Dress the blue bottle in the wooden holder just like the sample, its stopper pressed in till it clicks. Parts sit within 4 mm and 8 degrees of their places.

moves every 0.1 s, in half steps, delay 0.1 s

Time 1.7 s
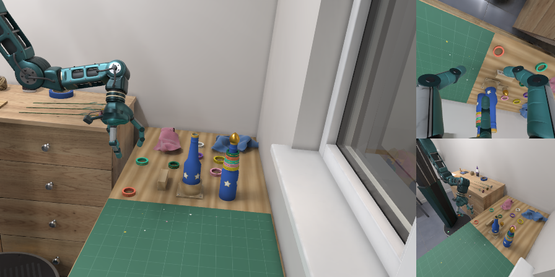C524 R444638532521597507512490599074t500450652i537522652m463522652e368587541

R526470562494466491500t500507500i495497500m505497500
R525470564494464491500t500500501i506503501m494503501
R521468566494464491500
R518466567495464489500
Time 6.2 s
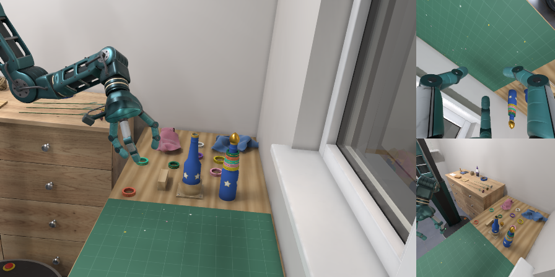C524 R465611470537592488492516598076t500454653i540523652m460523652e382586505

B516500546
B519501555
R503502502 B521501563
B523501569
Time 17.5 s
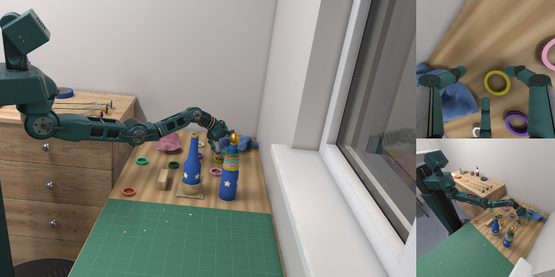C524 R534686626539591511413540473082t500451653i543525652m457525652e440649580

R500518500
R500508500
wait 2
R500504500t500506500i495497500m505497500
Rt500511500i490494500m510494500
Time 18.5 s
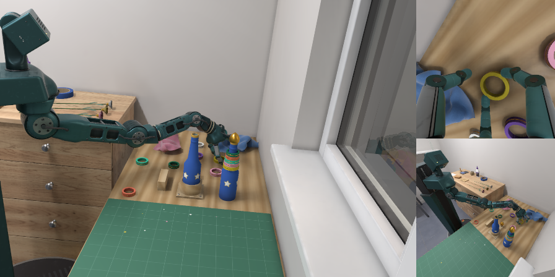C524 R534689626539591512413540473065t500461652i536521652m464521652e440650580

R499474494500502500500i488493497m512493497
R494448487500506500500t500504499
R488426471501512503500
R481416456499518504500
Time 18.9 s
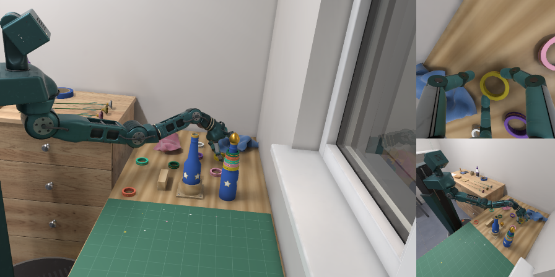C524 R533682624539592510412540476058t500468650i535520652m465520652e440651579

R476412446499524504500
R473412439498528503500
R472414434498528503500
R470416433497528505500
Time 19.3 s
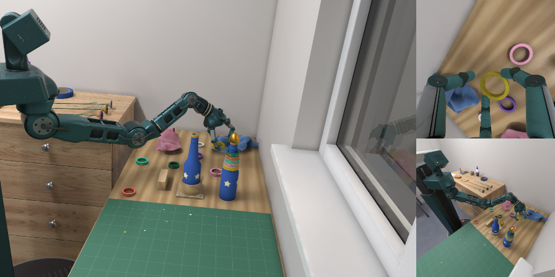C524 R527663612538592503408538492058t500469650i535520652m465520652e441650579

R471418431497530505500
R471422428498530503500
R470424425499530502500
R467426423497530501500
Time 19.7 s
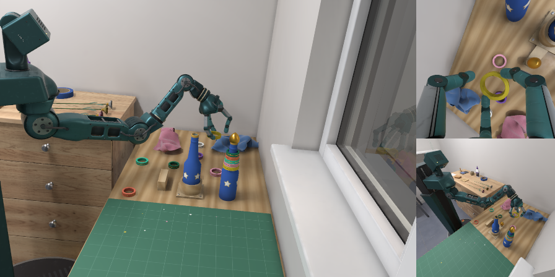C524 R521645596536593495408536512058t500469650i535520652m465520652e443644578

R466430420497532501500
R466434418497534501500
R463440414498534499500
R461448410498534499500
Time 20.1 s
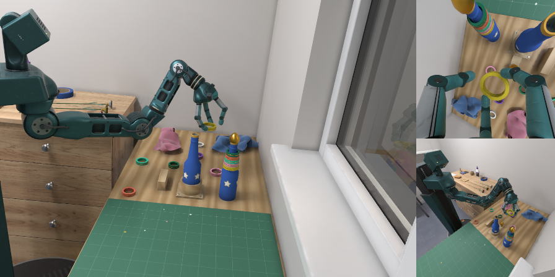C524 R513631579534593486413537533058t500469650i535520652m465520652e446638575

R460464407497536498500
R460480407498536496500
R466498420498530496500
R475508440498522496500
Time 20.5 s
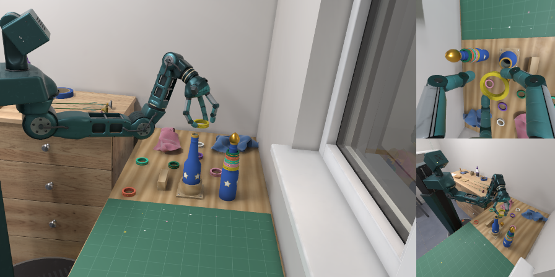C524 R505624559532592477426540554058t500469650i535520652m465520652e448639570

R487508465498512499500
R495504485
R499502497499502502500
R500500500
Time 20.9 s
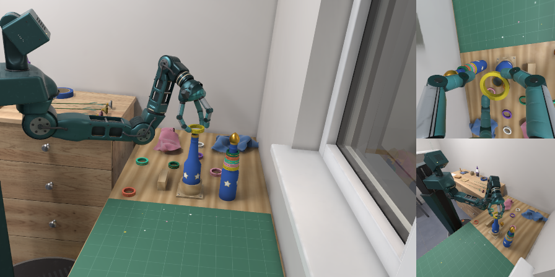C524 R502626552531591474430541559058t500469650i535520652m465520652e449641568

hold
hold
R500514500
R501528503498500499500
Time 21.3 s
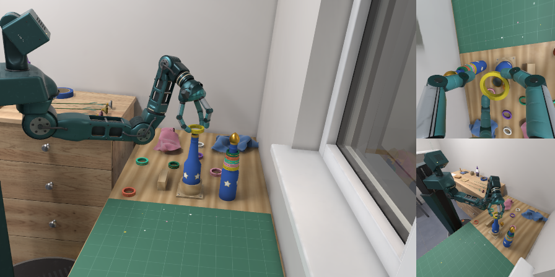C524 R502626552531591474430541559058t500469650i535520652m465520652e448642568

R501536503
R499538502
R500552500
R500568500
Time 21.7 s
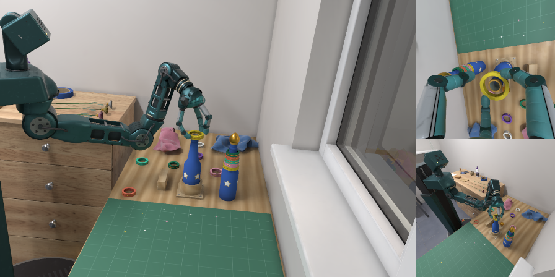C524 R502636553532591473430541559058t500469650i535520652m465520652e446651568

R500578500
R500578500
R500564500
R500546500
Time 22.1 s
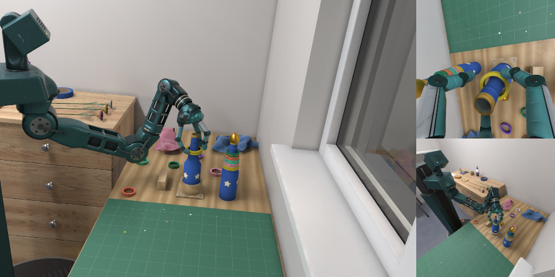C524 R502652553532591473430541559058t500469650i535520652m465520652e441664566

R500526500
R500512500
hold
hold
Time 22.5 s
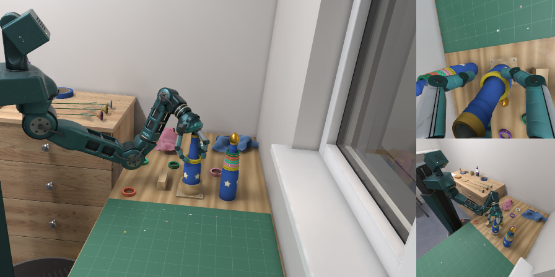C524 R502655553532591473430541559058t500469650i535520652m465520652e440667565

hold
Rt500498501i490494498m510494498
Rt500492501i497498499m503498499
Rt500486502i504503500m496503500
Rt500486502i507504501m493504501
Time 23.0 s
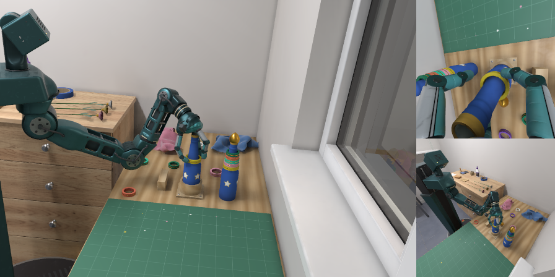C524 R502655553531591473430541559065t500461651i536521652m464521652e440666565

Ri507504501m493504501
hold
Ri501501500m499501500
hold
R500488500
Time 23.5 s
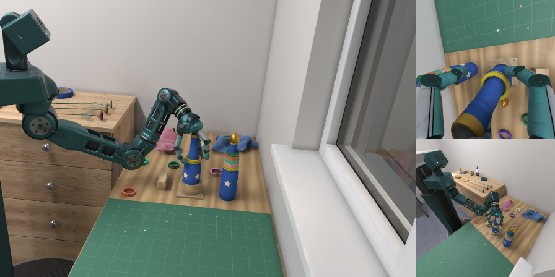C524 R502655553532591473430541559080t500452653i542525653m458524653e440667565

R500466500
R500440500
R498416499
R501402503499500502500
